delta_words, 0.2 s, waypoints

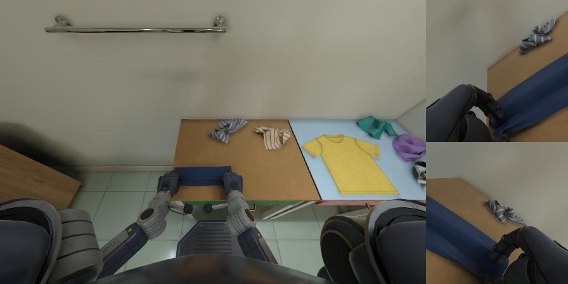R 60 640 231, -5 94 34, 1 -34 94, 24, tips 15 27 124, 24 67 125, 6 67 125, -10 41 64, -21 39 59. L -160 641 229, 5 94 34, 3 34 -94, 24, tips 15 -27 124, 23 -66 126, 6 -66 126, -10 -41 65, -22 -39 60. Base. Head 0 54. Camera 1447, 0 81 58, 100 0 0

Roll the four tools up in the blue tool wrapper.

R up 1 near 1 open 1t499499501i500500500m500500500r500500501l500500500 L up 2 near 1 open 1t499500500i500500500m500500500r500500501l500501499 B500500500 E499500
